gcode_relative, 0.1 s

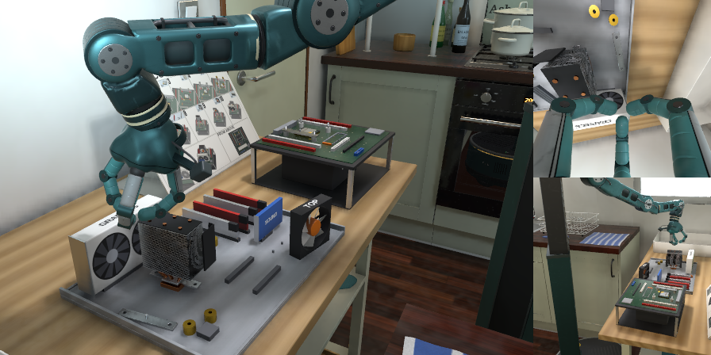R 624 170 158, 31 6 -95, 83 48 30, 15, tips 0 -17 136, 13 8 136, -13 8 136. Base. Camera 431 759 488, 0 -91 -41, -100 0 0

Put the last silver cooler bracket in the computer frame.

G91 G1 X0.3 Y1.6 Z-0.6 A-1.1 B-0.4 C3.4 S15.2
